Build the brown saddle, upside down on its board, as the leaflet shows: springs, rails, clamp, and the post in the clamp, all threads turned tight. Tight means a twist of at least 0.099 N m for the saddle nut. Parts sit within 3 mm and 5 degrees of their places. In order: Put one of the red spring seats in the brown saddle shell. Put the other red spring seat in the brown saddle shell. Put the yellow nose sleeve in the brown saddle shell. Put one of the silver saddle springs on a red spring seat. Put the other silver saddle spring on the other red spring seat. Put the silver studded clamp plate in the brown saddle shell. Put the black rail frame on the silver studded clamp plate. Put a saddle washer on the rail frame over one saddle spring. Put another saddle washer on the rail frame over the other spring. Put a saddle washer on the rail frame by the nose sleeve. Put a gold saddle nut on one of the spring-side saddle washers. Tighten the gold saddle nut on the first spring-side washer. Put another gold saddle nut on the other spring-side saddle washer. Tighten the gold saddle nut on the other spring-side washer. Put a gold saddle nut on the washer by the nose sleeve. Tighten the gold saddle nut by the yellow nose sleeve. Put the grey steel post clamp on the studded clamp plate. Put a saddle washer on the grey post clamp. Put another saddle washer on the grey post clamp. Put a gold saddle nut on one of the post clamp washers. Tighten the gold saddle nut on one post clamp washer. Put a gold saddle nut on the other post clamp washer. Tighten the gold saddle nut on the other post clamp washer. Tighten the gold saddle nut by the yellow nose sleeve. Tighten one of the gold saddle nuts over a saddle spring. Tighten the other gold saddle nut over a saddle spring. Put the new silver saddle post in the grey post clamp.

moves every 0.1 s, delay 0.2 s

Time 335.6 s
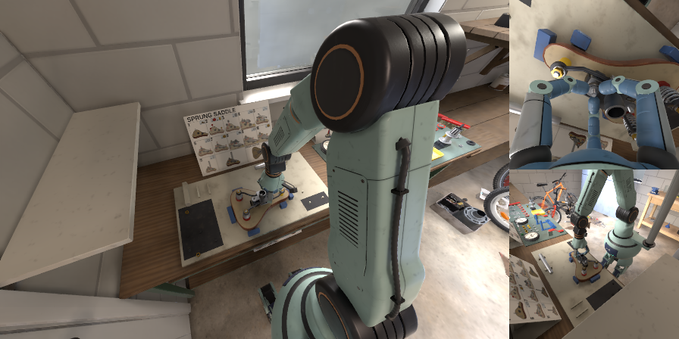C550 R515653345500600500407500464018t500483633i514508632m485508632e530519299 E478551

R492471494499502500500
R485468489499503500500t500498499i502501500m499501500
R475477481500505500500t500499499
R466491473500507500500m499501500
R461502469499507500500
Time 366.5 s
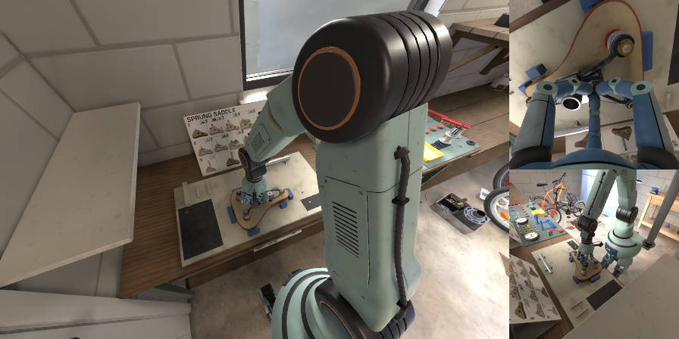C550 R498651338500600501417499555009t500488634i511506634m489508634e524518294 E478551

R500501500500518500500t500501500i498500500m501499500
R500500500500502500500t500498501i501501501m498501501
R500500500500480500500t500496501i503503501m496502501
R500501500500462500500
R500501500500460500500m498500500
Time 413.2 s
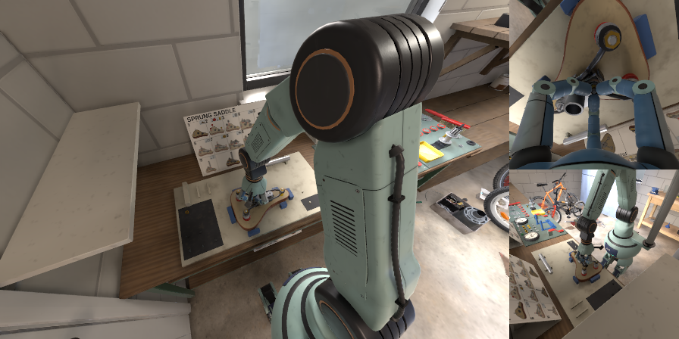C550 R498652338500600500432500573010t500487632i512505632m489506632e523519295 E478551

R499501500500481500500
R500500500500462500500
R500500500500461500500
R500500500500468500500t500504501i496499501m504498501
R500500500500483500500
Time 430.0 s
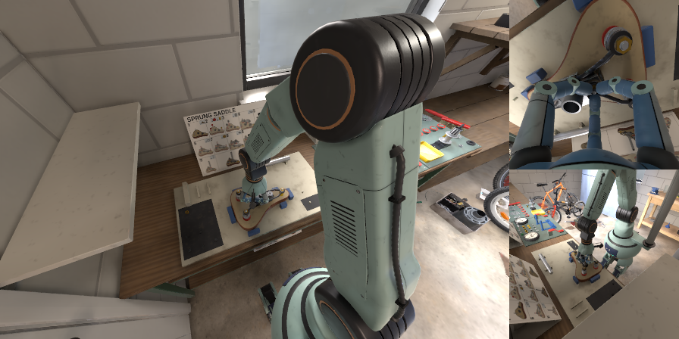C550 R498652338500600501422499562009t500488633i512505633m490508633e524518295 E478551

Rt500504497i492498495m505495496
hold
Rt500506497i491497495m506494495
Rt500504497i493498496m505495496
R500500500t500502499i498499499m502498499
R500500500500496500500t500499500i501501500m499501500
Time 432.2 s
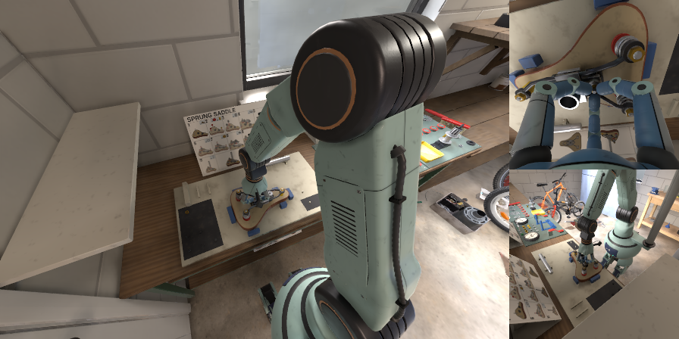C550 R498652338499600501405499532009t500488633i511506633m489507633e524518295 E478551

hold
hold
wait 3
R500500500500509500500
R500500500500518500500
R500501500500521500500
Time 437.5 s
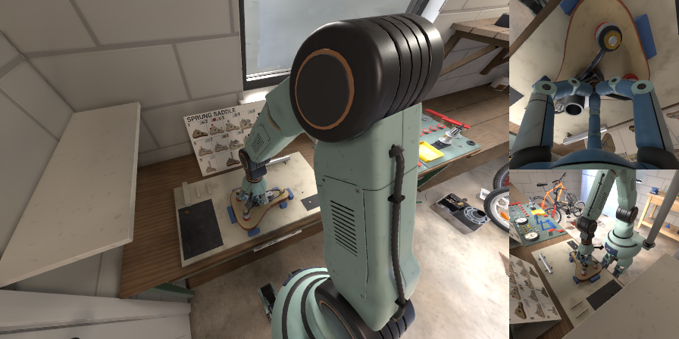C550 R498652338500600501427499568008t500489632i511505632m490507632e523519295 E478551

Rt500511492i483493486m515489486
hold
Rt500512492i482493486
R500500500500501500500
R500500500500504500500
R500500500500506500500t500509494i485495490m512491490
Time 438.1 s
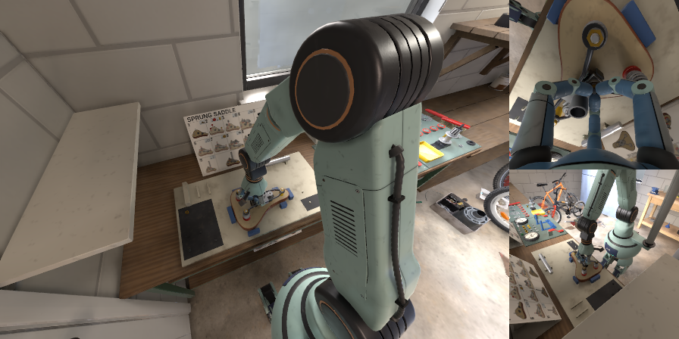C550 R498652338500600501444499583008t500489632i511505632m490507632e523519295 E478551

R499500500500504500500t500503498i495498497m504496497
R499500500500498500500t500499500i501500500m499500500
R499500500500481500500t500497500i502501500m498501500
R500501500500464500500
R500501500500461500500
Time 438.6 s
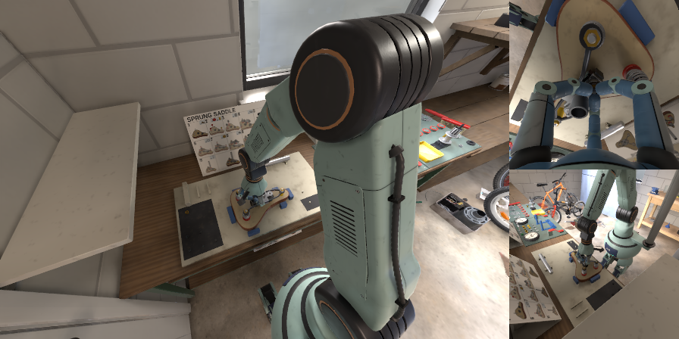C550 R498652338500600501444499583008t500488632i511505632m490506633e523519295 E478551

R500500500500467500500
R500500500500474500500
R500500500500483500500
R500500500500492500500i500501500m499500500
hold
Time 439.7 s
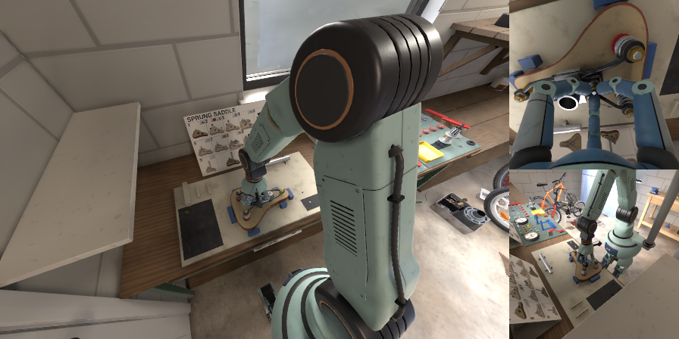C550 R498652338500600500405499533009t500488633i511506633m489507633e523519295 E478551

hold
Ri495498496
Rm505497496
Rt500504498i494497496m506496496
Rt500505497i493496495m507496495
hold
Rt500506496i492496494m508495494
Ri491495494m509494494
R500500500500501500500t500507496i490495493m510494493
R500500500500509500500
R500500500500517500500t500508494i489494491m511493491
R500500500500521500500
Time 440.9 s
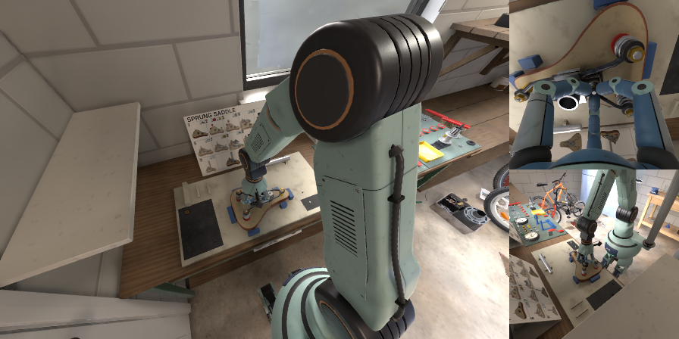C550 R498652338500600500406499533009t500488632i511506633m489507633e523519295 E478551

R500500500500522500500t500509494i487494490m511491490
R500500500500521500500
R500500500500522500500t500510493i485495489m512489489
R500500500500522500500i484495488
R500500500500520500500t500511492i483495487m512488488
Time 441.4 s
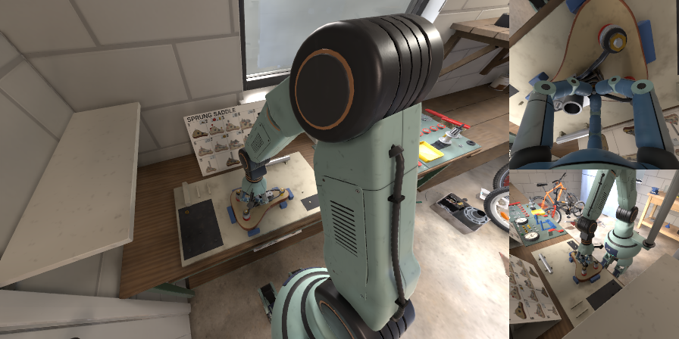C550 R498652338500600500424499565009t500488632i512504633m490508633e523519295 E478551

R500501500500512500500
Rt500511492i482495487m513487487
hold
Rt500512491i481495486m514486486
hold
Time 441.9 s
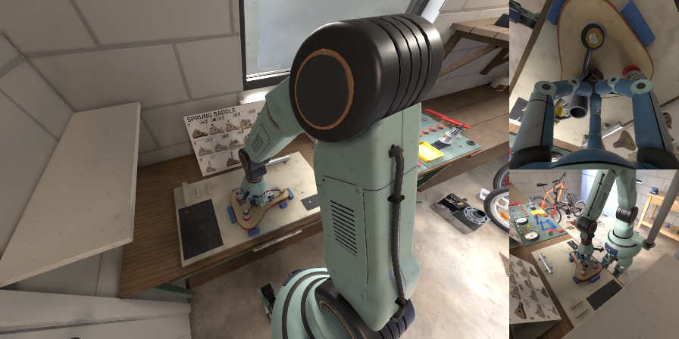C550 R498652338500600501445499583008t500488632i512503632m491508632e523519295 E478551

R500500500500503500500
R500500500500506500500t500509493i486495490m511490490
Rt500503498i494499497m504496497
R500500500500498500500t500499500i501500500m499500500
R500500500500481500500t500498500i502501500m498501500
R500500500500464500500
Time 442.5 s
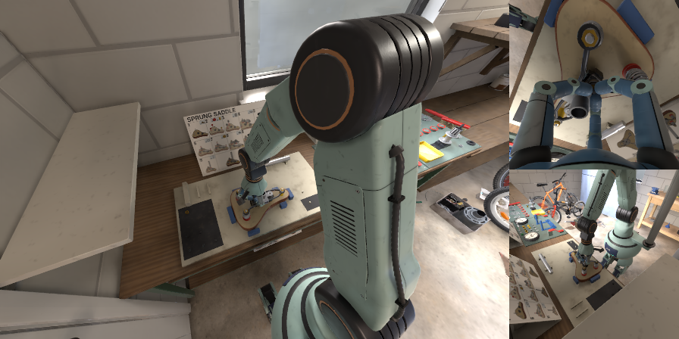C550 R498652338500600501449499586008t500488632i512503632m491508632e523519295 E478551

R500500500500461500500i502501500
R500500500500466500500t500499500i500502500m499500500
R500500500500475500500i500503500m499499500
R500500500500484500500i499502500m499499500
R500500500500492500500i500502500m499499500
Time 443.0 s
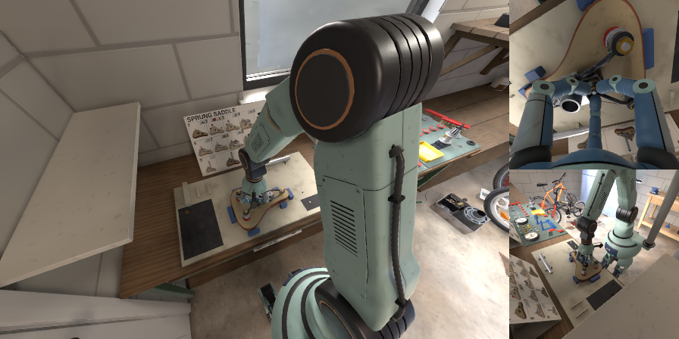C550 R498652338500600500412499547012t500486632i513504632m489509632e523519295 E478551

hold
hold
R500500500500500500500t500504500i496498500m504497500
hold
Rt500504500i496498500
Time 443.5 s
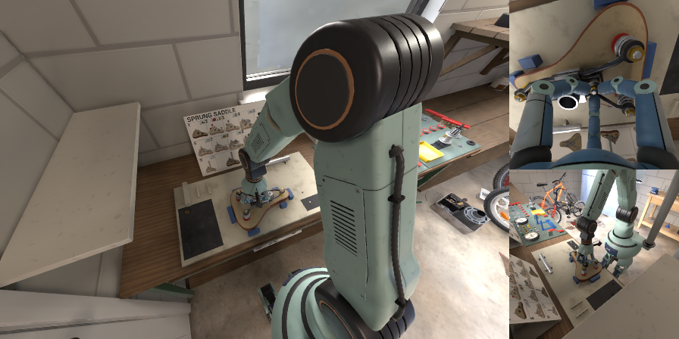C550 R498652338500600500405499533013t500486632i513507632m488507632e523519295 E478551

Rt500500499i499500499m501499499
Rt500505496i493496494m508495494
Rt500510492i487492488m514492488
Rt500513490i483490485m518490484
hold
Rt500510493i487493489m513492489
Rt500509494i487493490m513492490
Rt500510493i487492489m514492489
Rt500511492i485491488m515491487
Rt500510493i486492489m514492488
Rt500509494i487493490m513492490
Rt500510493i487492489m514492489
R500500500500502500500t500512492i484491487m516490487
R500500500500509500500t500511492i485492488m515491487
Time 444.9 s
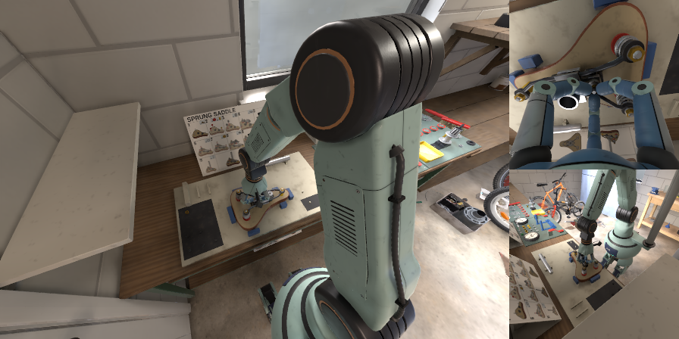C550 R498652338500600500405499532009t500488633i511506633m489506633e523519295 E478551

R500500500500517500500t500509494i487493490m513492490
R500500500500521500500t500511492i485492488m514491488
R500501500500522500500t500512491i483492486m515490486
R500501500500522500500t500509494i486494490m512491490
R500500500500521500500t500510493i485495489m512489489
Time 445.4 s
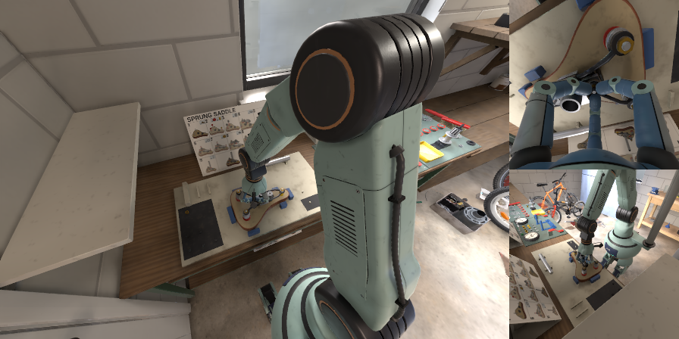C550 R498652338500600500417499555009t500488633i512505633m490508633e523519295 E478551

R500500500500521500500t500511492i483495487m513488487
R500500500500520500500t500510493i484496489m511488489
R500500500500512500500i484497489
Rt500511492i483496488m512487488
Rt500510493i484497489m511488489
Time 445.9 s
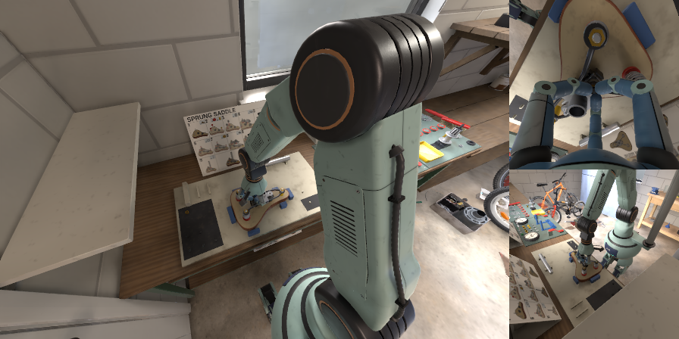C550 R498652338500600501443499582008t500488632i512504632m492508632e523519295 E478551

Rt500509493i486497490m509488490
Rt500507495i489497493m508492493
R500501500t500502499i496499498m503497498
R500501499500497500500t500499500i501500500m500501500
R500501499500482500500t500497500i503501500m498502500
R500501500500467500500
R500501500500464500500
R500500500500469500500m499501500
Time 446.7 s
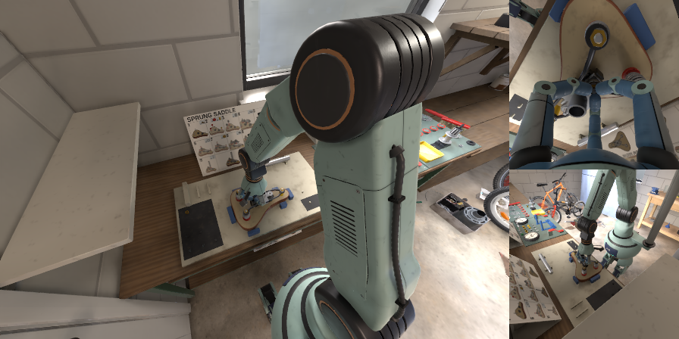C550 R498652338500600501435499576009t500487632i512505632m490507633e523519295 E478551

R500500500500477500500i500501500m499500500
R500500500500485500500i499501500
R500500500500492500500m499499500
Ri499501500m499499500
hold
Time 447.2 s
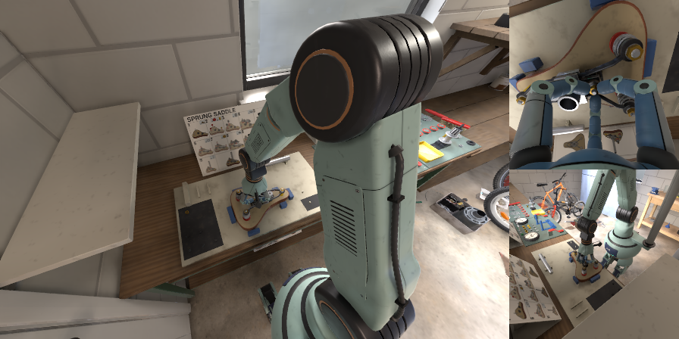C550 R498652338499600500407499537013t500485632i514506632m489509633e523519295 E478551

Rt500505500i496498500m504497500
Ri496498500m504497500
Rt500505500i496498500m504497500
Rt500502498i496498497m504497497
Rt500503497i495497496m505497495
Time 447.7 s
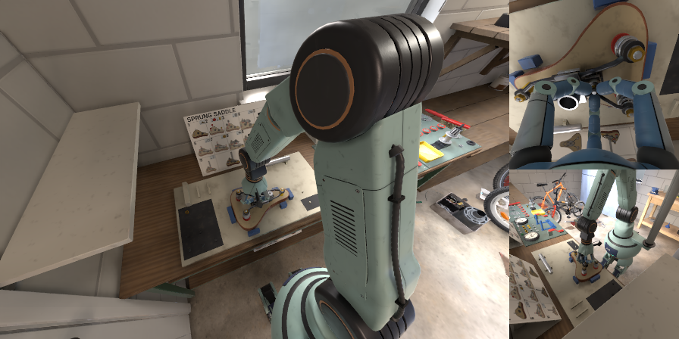C550 R498652338499600500406499533010t500488633i511506633m489507633e523519295 E478551

hold
Rm505497496
Ri494497496
Rt500504497i494497495m506496495
hold
Rt500505496i492496494m508495494
hold
Rt500506496i491495494m509494494
R500500500500501500500t500507496i490495493m510494493
R500500500500509500500
R500500500500517500500t500508495i489494492m511493492
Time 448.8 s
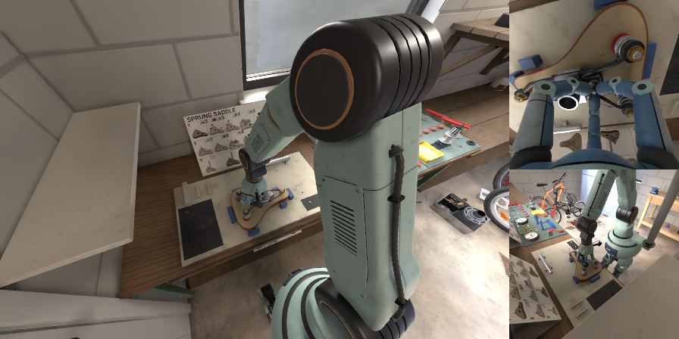C550 R498652338499600500406499533009t500488632i511506633m489507633e523519295 E478551

R500501500500521500500t500508494i487494491m511493491
R500501500500522500500t500509494i486494490m512492490
R500501500500521500500
R500501500500521500500t500510493i484495488m512489489
R500501500500522500500
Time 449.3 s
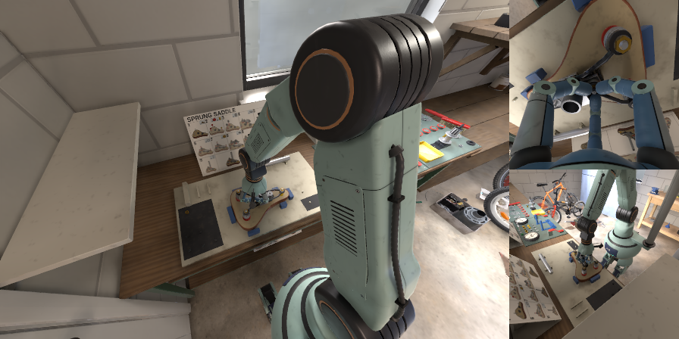C550 R498652338500600501419499559009t500488632i512504633m490508633e523519295 E478551

R500500500500520500500t500510493i482496488m512487488
R500500500500512500500t500511492i482496487m512486487
hold
Rt500512491i482495486m513486486
hold
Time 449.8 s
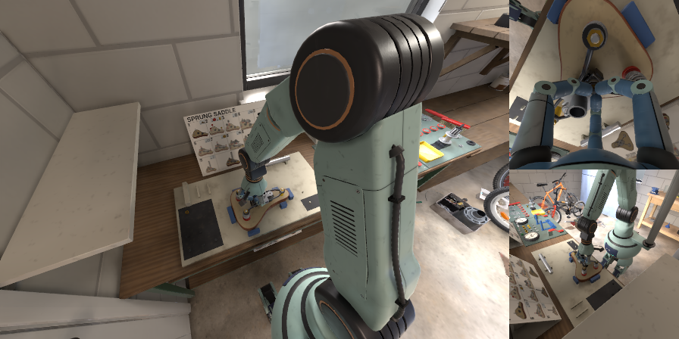C550 R498652338500600501444499583008t500488632i511504632m491508632e523519295 E478551

Rt500509494i486495490m511490490
Rt500503498i495499497m504496497
R501501500500497500500t500499500i501500500m499500500
R501501500500482500500t500498500i502501500m498501500
R500501500500467500500
R500500500500464500500
R500500500500469500500
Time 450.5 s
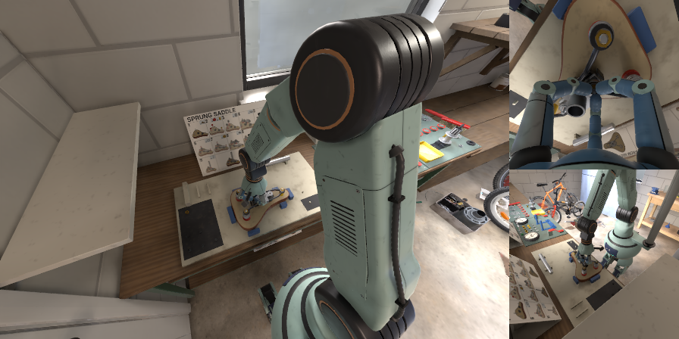C550 R498652338500600501430499571010t500487632i512505632m490508632e524519295 E478551

R500500500500476500500i500501500m499500500
R500500500500485500500t500499500i500502500m499499500
R500500500500493500500
R500500500500498500500m499499500
Rm499499500
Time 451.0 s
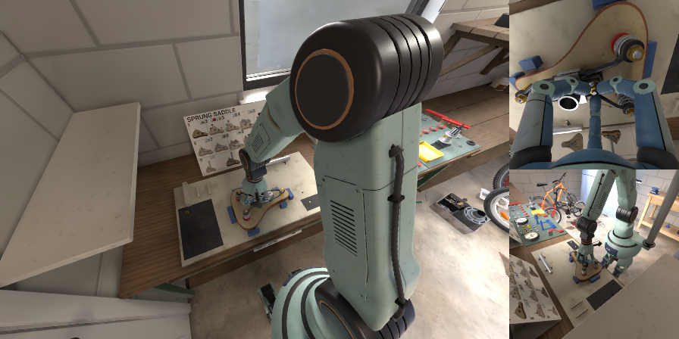C550 R498652338499600500406499533012t500486632i513506632m489508632e523519295 E478551

Rt500505500i496498500m503497500
hold
Ri496498500m504497500
Rt500502498i496499497m504498497
Rt500503497i495498496m505497496
hold
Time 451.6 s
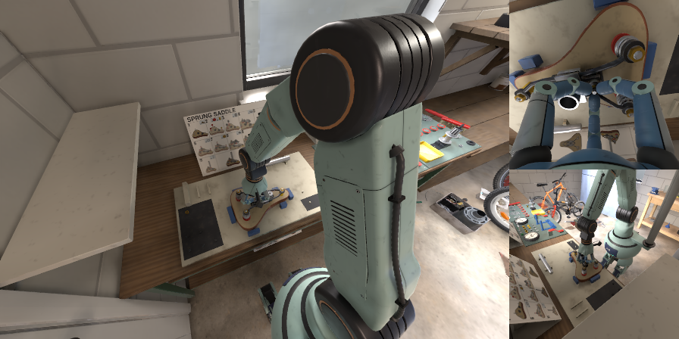C550 R498652338499600500405499533009t500488633i512506633m489507633e524519295 E478551

hold
Ri494497496m505497496
Rt500504497m506496495
Ri493497495m507496495
Rt500505496i492496494m508495494
hold
Rt500506496i491495493m509495493
R500500500500501500500
R500500500500509500500t500507495i489495492m510494492
R500500500500517500500
R500500500500521500500t500508495i488494491m511493491
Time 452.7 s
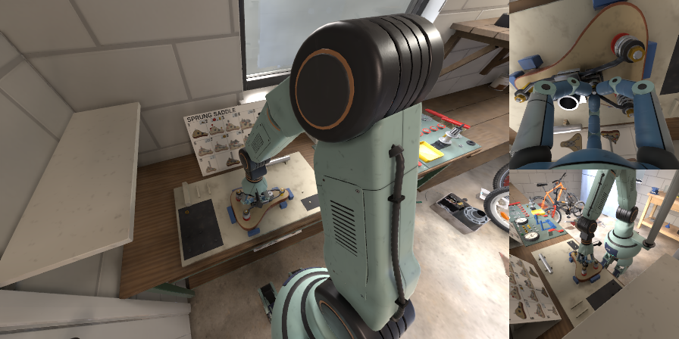C550 R498652338499600500406499535009t500488632i512506633m489507633e524519295 E478551

R500500500500521500500t500509494i487494490m512492490
R500500500500522500500i486495490m512491490
R500500500500521500500i484495489m512490489
R500500500500521500500t500510493i483496488m512489488
R500500500500520499500
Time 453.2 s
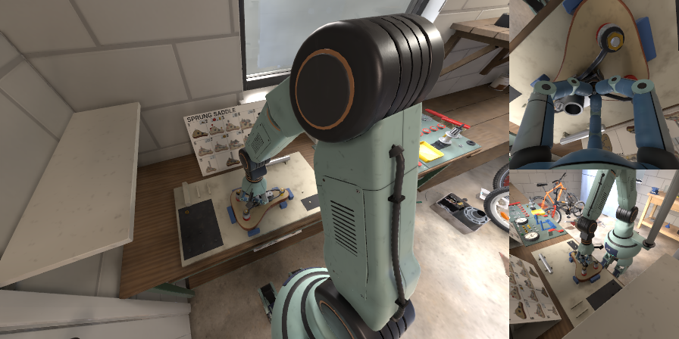C550 R498652338500600501427499568009t500488632i513504632m491509632e523519295 E478551

R500501500500512500500t500511492i483496487m513487487
R500501500500504500500
Rt500511492i482495486m513486487
hold
R500500500500500500500
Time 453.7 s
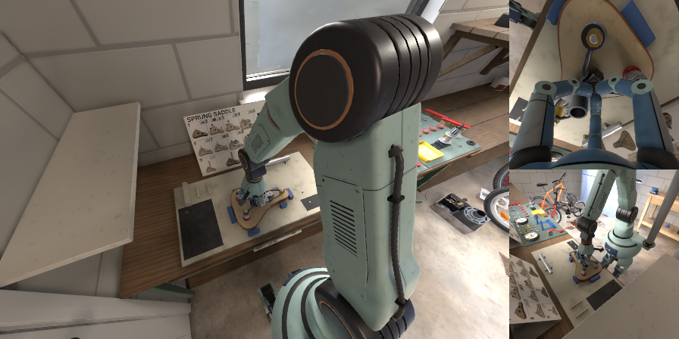C550 R498652338500600501445500583008t500489632i512504632m491508632e523519295 E478551

R500500500500503500500
R500501500500505500500t500509494i486495490m511490490
R500500500500504500500t500503498i495499497m504496497
R500500501500498500500t500499500i501500500m499501500
R500500501500481500500t500498500i502501500m498501500
R500500500500464500500
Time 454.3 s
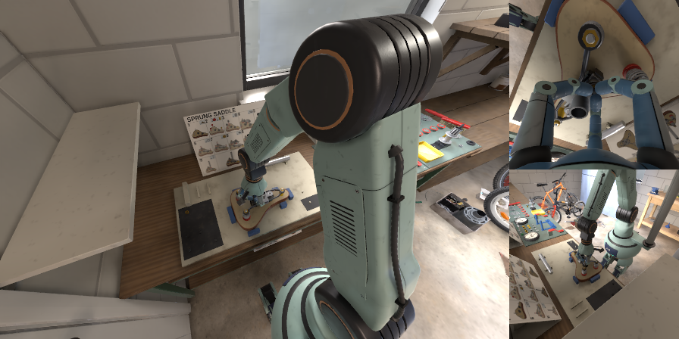C550 R498652338500600501449500586008t500489632i512504632m491508632e523519295 E478551

R500500500500460500500i501501500
R500500500500466500500t500499500i500501500m499499500
R500500500500474500500i500502500m499499500
R500500500500483500500m499499500
R500500500500492500500
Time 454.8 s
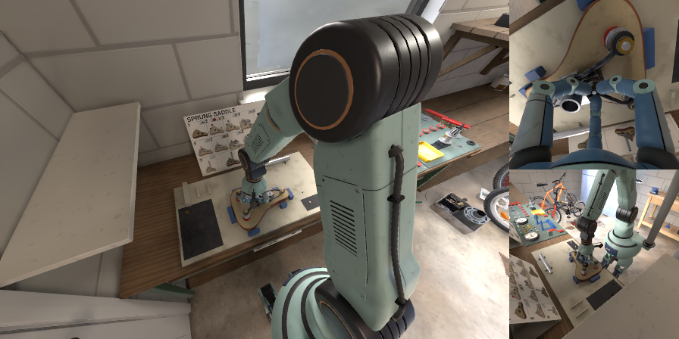C550 R498652338500600501415500552012t500487632i513505632m489509632e523519295 E478551

R500500500500498500500i500501501m499499501
hold
Rt500504500i496499500m503497500
Ri495498500m504497500
Rt500504501i495498500m505497500
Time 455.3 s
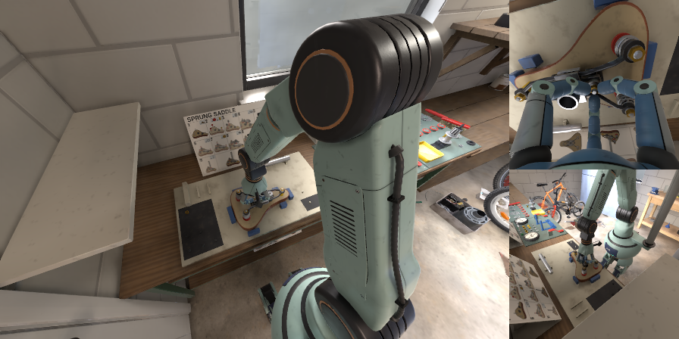C550 R498652338500600501405500533013t500486632i513507633m488507633e523519295 E478551

Rt500502498i497498497m503498497
Rt500503497i495497496m505497496
Ri495497495m505497495
Rt500504497
Ri494497496m506497496
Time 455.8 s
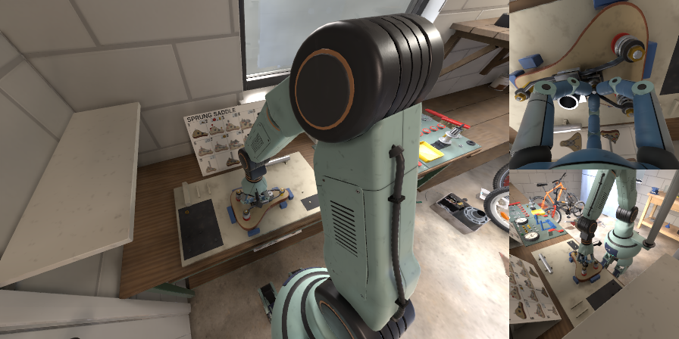C550 R498652338500600501406500533009t500488633i511506633m489506633e523519295 E478551

Rt500505496i493496495m507496495
hold
Rt500506496i492496494m508495494
hold
Rt500507495i491495493m509495493
R500500500500501500500i490494492m510494492
R500500500500509500500t500508495i489494492m511494492
R500500500500517500500
R500500500500521500500t500509494i487494491m512493491
R500500500500522500500t500510493i486494490m512492490
R500500500500522500500i485494489m512490489
R500500500500521500500
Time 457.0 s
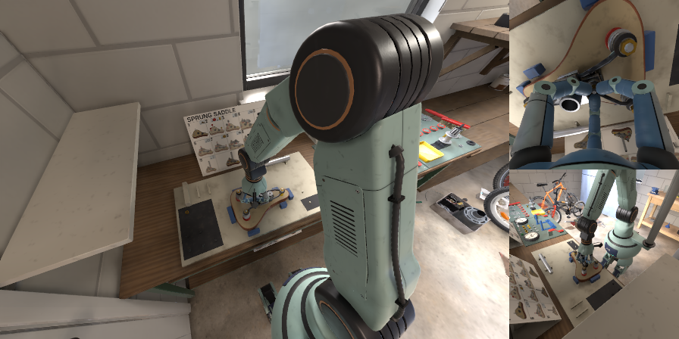C550 R498652338500600501414500552009t500488633i512505633m490507633e523519295 E478551

R500500500500521500500t500511492i483495488m513488488
R500500500500519500500
R500500500500512500500t500512491i482495487m513487487
hold
Rt500512490i482494486m514487486
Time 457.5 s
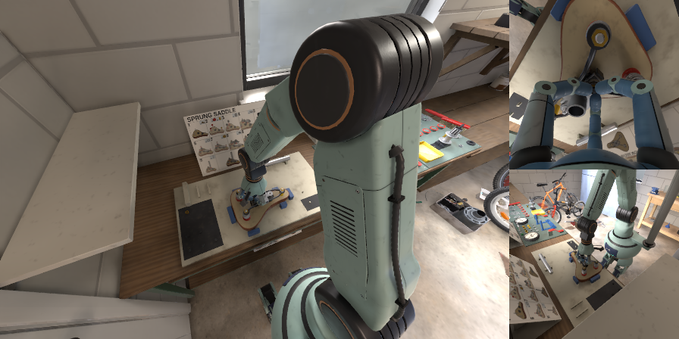C550 R498652338500600501439500579008t500488632i512504633m491508632e523519295 E478551

R500501500500500500500
hold
Rt500510493i486495490m511490490
Rt500503498i495498497m504496497
R500501500500497500500t500499500i501500500m499500500
R500501500500482500500t500497500i502501500m498501500
R500501500500466500500
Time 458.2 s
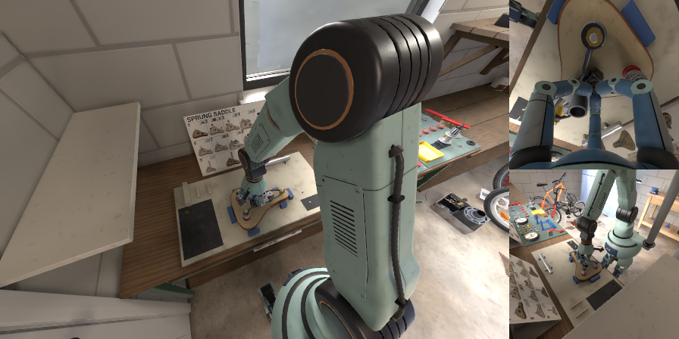C550 R498652338500600501444500583008t500488632i511504633m491507632e523519295 E478551

R500500500500464500500
R500500500500469500500
R500500500500477500500i500501500m499500500
R500500500500484500500i500502500m498500500
R500500500500492500500
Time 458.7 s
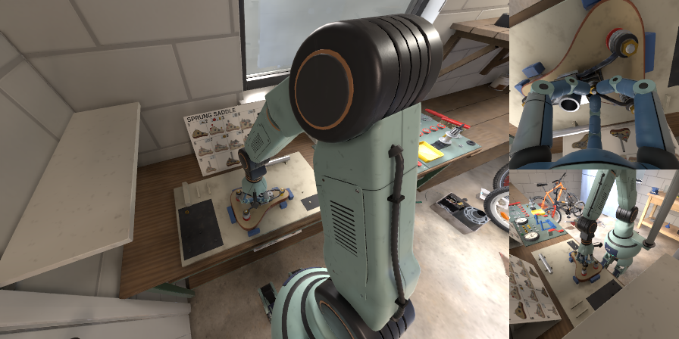C550 R498652338500600501409500542012t500485632i513505633m489508632e523519295 E478551

Ri500501500m499499500
hold
Rt500505500i495498500m504497500
hold
Rt500505500m504497500
Rt500502498i496498497m503498497
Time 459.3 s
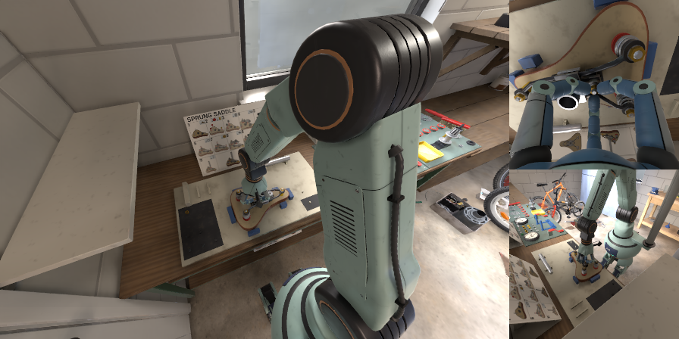C550 R498652338500600501405500533010t500487633i512506633m489507633e523519295 E478551

Rt500503497i495497495m505497496
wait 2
Rt500504497i494497496m506497496
hold
Rt500505497i492496495m507496495
hold
Rt500506496i491495494m508495494
Rt500507495i490495493m509495493
R500500500500501500500
R500500500500509500500t500508495i489494492m511494492
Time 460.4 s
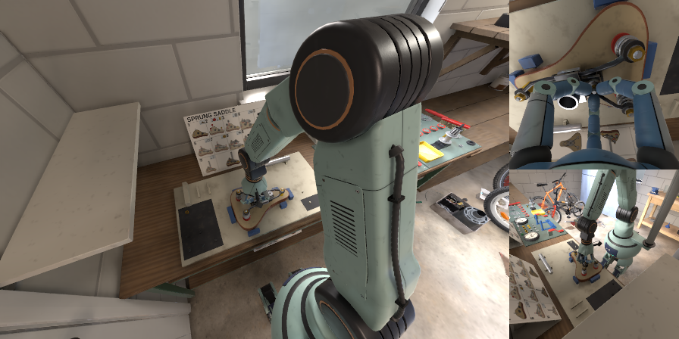C550 R498652338500600501405500533009t500488633i511506633m489506633e523519295 E478551

R500500500500517500500
R500500500500521500500t500509494i487493491m512493491
R500500500500522500500t500509493i486494490m512492490
R500500500500522500500
R500500500500522500500t500510492i484494488m512490488
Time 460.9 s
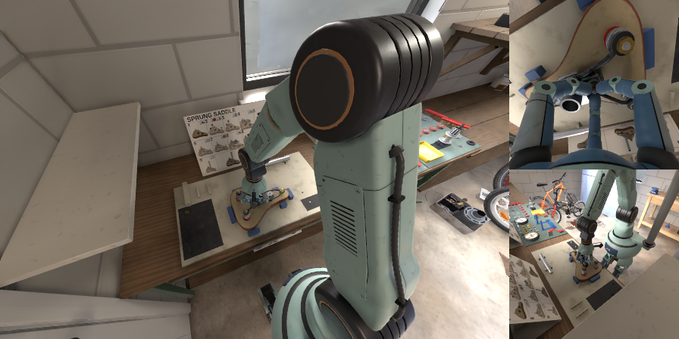C550 R498652338500600501414500552009t500488633i512505633m490507633e523519295 E478551

R500500500500521500500
R500500500500519500500t500511492i482495487m513488487
R500500500500513500500
Rt500512492i482496487m513487487
Rt500512491i481495486m514486486
